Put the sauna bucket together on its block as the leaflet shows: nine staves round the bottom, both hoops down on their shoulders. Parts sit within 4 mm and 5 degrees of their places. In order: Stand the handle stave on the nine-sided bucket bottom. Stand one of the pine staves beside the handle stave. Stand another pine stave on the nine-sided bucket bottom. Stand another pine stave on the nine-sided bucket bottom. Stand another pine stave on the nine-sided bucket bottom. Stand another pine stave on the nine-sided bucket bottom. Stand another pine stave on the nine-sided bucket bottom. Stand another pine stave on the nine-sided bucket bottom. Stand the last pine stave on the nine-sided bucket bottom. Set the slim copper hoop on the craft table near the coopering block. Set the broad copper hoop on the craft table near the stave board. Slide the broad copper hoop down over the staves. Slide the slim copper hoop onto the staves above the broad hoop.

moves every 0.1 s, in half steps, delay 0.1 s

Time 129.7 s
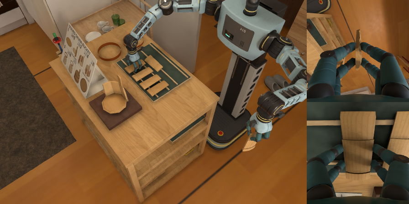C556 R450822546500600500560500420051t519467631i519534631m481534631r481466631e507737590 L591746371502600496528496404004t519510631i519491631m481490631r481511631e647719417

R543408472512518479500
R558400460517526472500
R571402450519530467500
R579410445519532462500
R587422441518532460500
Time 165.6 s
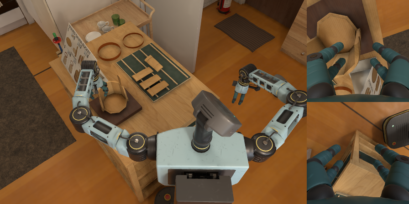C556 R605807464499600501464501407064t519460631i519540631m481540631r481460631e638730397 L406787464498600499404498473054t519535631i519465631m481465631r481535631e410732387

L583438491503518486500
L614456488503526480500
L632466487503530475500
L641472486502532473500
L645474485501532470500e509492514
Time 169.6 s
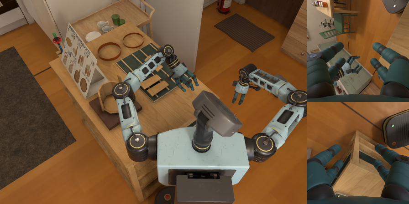C556 R605807464499600501464500407064t519460631i519540631m481540631r481460631e638730397 L532763451556567451450574545054t519535631i519465631m481465631r481535631e452735420

B503492528
L498500499 B504489538
B505485547
B506483554
B507481561
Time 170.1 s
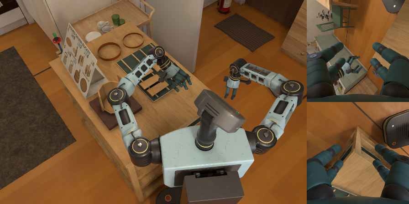C556 R593807475499600501477500403064t519460631i519540631m481540631r481460631e635730411 L522763453561567459444574538054t519535631i519465631m481465631r481535631e447735412

B507480568
B508478574
B509477578
B510476581
B510475583
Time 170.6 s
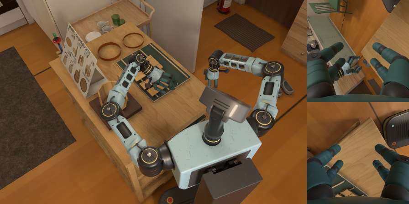C556 R565807491499600500503500400064t519460631i519540631m481540631r481460631e623730440 L502763451570567476436574522054t519535631i519465631m481465631r481535631e441735394

B510475584
B509475583
B509476581
B509477578
B509478574
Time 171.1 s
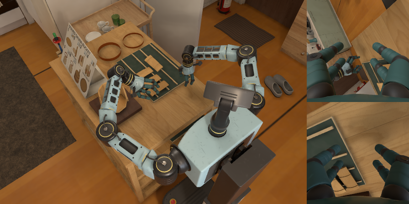C556 R529807501499600500533500405064t519460631i519540631m481540631r481460631e600730469 L481763444574567498433574502054t519535631i519465631m481465631r481535631e440735370

B508479568
B507481562
B506483555
B505486548
B504488539
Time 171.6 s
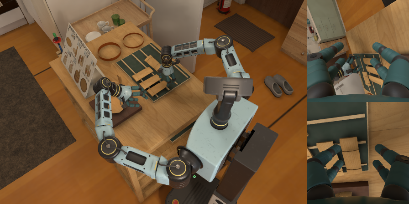C556 R501807501499600500553500415064t519460631i519540631m481540631r481460631e576730486 L467764434572567515434574486054t519535631i519465631m481465631r481535631e444735352

B503491529
B502494519
B501497510
hold
hold
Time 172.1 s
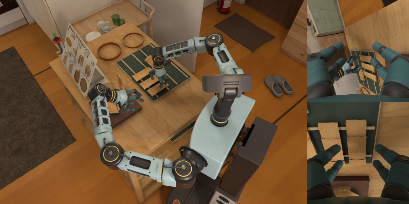C556 R491807499499600500560500420064t519460631i519540631m481540631r481460631e565730492 L463764430571567521435574481054t519535631i519465631m481465631r481535631e447735345

hold
hold
R495512496
R492524493500498500500
R488534491
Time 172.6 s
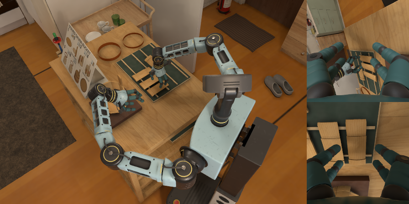C556 R491808499499600500560500420064t519460631i519540631m481540631r481460631e565730492 L463763430571567521435574481054t519535631i519465631m481465631r481535631e447735345

R490534492
R492524493500498500500
hold
R500504496
hold
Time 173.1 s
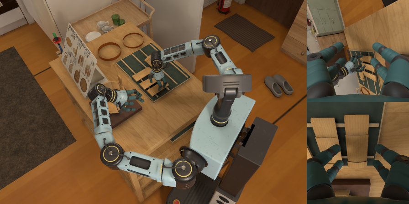C556 R489813498499600499561500421064t519460631i519540631m481540631r481460631e562733491 L463763430571567521435574481054t519535631i519465631m481465631r481535631e447735345

hold
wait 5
R500514494
R499532491
R499542491503500499500
R500540494
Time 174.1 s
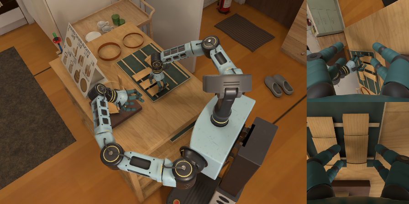C556 R489816497499600499561500421064t519460631i519540631m481540631r481460631e561734491 L463763430571567521435574481054t519535631i519465631m481465631r481535631e447735345

R502534494
R505528493
R509518488
R513508484
R510488485
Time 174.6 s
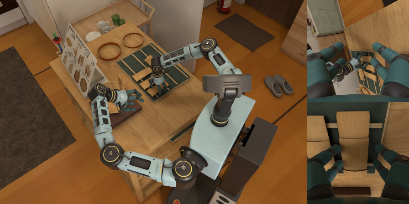C556 R489822496500600500561501421064t519460631i519540631m481540631r481460631e560737490 L463763430571567521435574481054t519535631i519465631m481465631r481535631e447735345

R507474492
R501462498
R497458503
R497468503
hold
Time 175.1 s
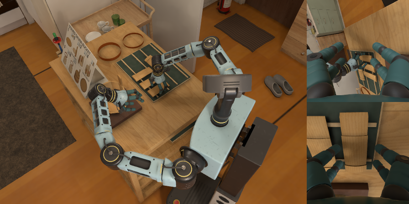C556 R490817495499600501561501421065t519460631i519540631m481540631r481460631e562735491 L463763430571567521435574481054t519535631i519465631m481465631r481535631e447735345

R500492500
hold
hold
hold
R500508500
R499518502498500499500
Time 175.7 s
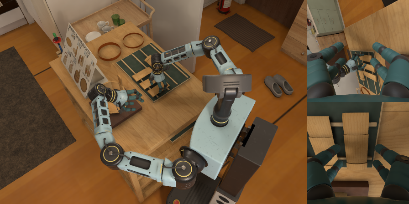C556 R490816496500600500561501421065t519460631i519540631m481540631r481460631e562734491 L463763430571567521435574481054t519535631i519465631m481465631r481535631e447735345

R499530502
R499534502
R500534500
R503530499
hold
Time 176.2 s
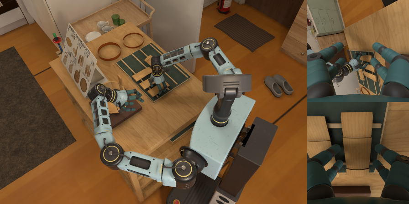C556 R489822497500600499561499421065t519460631i519540631m481540631r481460631e560737490 L463764430571567521435574481054t519535631i519465631m481465631r481535631e447735345

hold
R501502496
hold
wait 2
Rt500511500i500489500m500489500r500511500
Rt500504500i500494500m500494500r500506500
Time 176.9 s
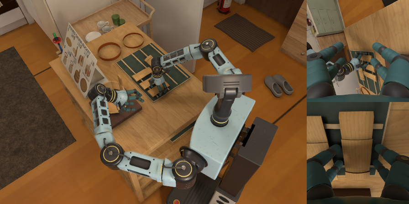C556 R489824496500600500561500421065t519460631i519540631m481540631r481460631e560738490 L463763430571567521435574481054t519535631i519465631m481465631r481535631e447735345

Rt500504500i500496500m500496500r500504500
Rt500501500i500499500m500499500r500501500
Rt500505500i500493499m500493499r500507499
Rt500505500m500492499r500508499
Ri500493499
hold
R501498498
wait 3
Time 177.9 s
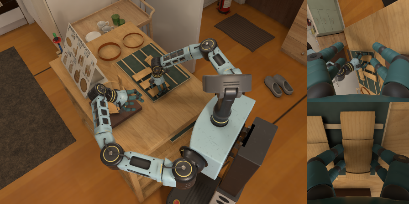C556 R489824496500600500561500421052t519466631i519534631m481534631r481466631e560738490 L463763430571567521435574481054t519535631i519465631m481465631r481535631e447735345

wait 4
R501482498
R501462498502498501500
R497442492503490499500
R492432486504478495500e492468499
R488434482505466491500e479468494
R483440478508458490500
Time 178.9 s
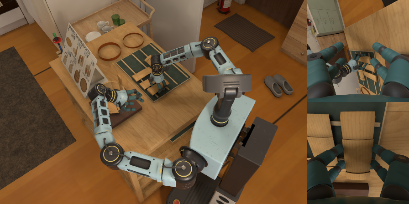C556 R489817496500600501564500424052t519466631i519534631m481534631r481466631e561735491 L463763430571567521435574481054t519535631i519465631m481465631r481535631e447735345

R480448475510454491500 L501500498
R480450475510452491500
R480452475511452494500
R480452473511450494500 L503498499
R480452473511452494500
